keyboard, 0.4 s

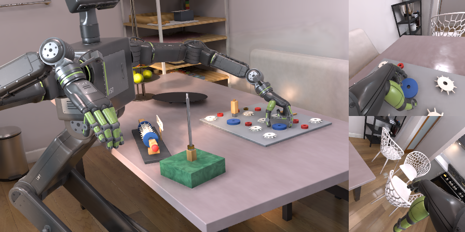R -199 337 951, 0 100 0, 76 1 -65, 96, tips 15 -12 123, 21 106 124, 4 106 125, -13 107 122, -28 104 102. L 372 579 1619, -13 91 -40, -96 -1 28, 44, tips 15 -6 124, 15 -87 125, 6 -43 74, -10 -41 66, -22 -39 60. Base. Camera 604, -2 30 95, 100 8 0

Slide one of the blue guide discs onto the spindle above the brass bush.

L> f1 x8 thumb 1 -6 0 index 0 6 0
